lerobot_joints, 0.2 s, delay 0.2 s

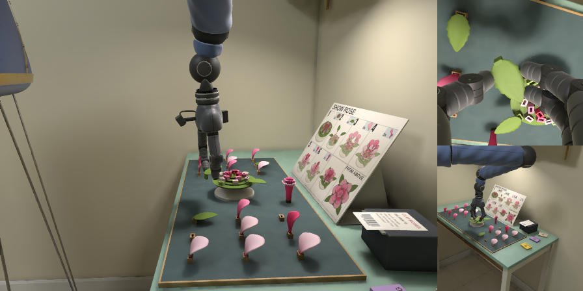R joints 92 40 -119 117 -60 -13 77, 644 -180 928, 7 6 -100, 8 99 7, 32, tips 0 -30 176, 15 22 178, -15 27 178. Torso joints 867. Base. Camera 436 -926 1174, 28 93 -23, 96 -29 -2
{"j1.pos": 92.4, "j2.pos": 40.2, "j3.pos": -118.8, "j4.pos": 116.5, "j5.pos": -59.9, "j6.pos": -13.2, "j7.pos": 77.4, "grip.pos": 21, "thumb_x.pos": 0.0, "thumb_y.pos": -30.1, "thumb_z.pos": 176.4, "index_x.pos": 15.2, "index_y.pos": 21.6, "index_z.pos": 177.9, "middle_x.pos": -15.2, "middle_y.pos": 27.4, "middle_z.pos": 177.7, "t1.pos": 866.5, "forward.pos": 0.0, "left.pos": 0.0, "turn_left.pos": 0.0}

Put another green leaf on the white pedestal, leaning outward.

{"j1.pos": 93.3, "j2.pos": 37.5, "j3.pos": -119.6, "j4.pos": 113.9, "j5.pos": -57.3, "j6.pos": -9.3, "j7.pos": 54.1, "grip.pos": 11, "thumb_x.pos": 0.0, "thumb_y.pos": -19.7, "thumb_z.pos": 173.4, "index_x.pos": 15.2, "index_y.pos": 12.4, "index_z.pos": 174.9, "middle_x.pos": -15.2, "middle_y.pos": 20.7, "middle_z.pos": 175.9, "t1.pos": 865.2, "forward.pos": 0.0, "left.pos": 0.0, "turn_left.pos": 0.0}
